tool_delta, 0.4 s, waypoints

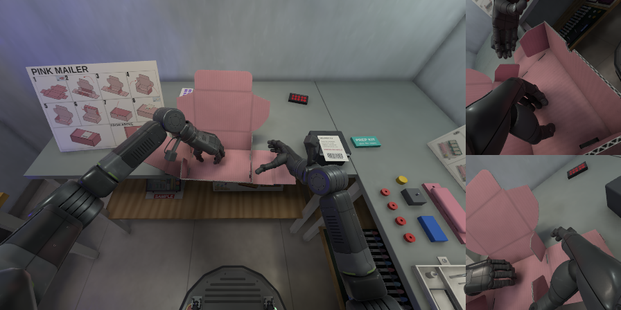R 91 511 391, -89 40 23, 36 28 89, 96, tips 15 -36 106, 21 130 107, 4 131 109, -13 130 104, -31 125 83. L -87 578 427, -6 99 14, -100 -7 3, 35, tips 15 -21 124, 21 -70 125, 4 -72 125, -12 -73 122, -27 -75 109. Base. Head 0 50. Camera 1378, 0 79 61, 100 0 0

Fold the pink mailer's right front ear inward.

R497519541499503491500t500500500i500500499m500500500r500500500l500499501 L503499507499501500509t500500500i501483501m500499500r500500499l500499500 B500500500 E499500
